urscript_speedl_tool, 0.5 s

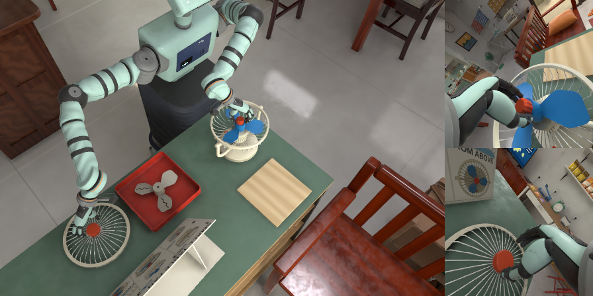R -443 1131 387, 0 100 0, -55 0 -84, 58, tips 12 4 105, 18 74 106, 3 75 106. L 76 1050 779, 0 100 0, -100 0 3, 36, tips 13 -15 105, 17 -64 105, 3 -63 105. Base. Camera 1230, 1 85 53, 100 -1 0

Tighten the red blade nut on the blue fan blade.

speedl(in_tool([0.000, 0.001, 0.001, 0.00, 0.00, 0.00]), a=5) # right
rq_move(71) # right
set_thumb([0.000, 0.000, 0.000]) # right
set_index([0.000, 0.000, 0.000]) # right
set_middle([0.000, 0.000, 0.000]) # right
speedl(in_tool([0.001, 0.001, 0.000, 0.00, 0.00, 0.03]), a=5) # left
rq_move(180) # left
set_thumb([0.000, -0.002, 0.000]) # left
set_index([0.000, 0.016, 0.000]) # left
set_middle([0.001, 0.011, 0.000]) # left
set_base([0.000, 0.000, 0.000])
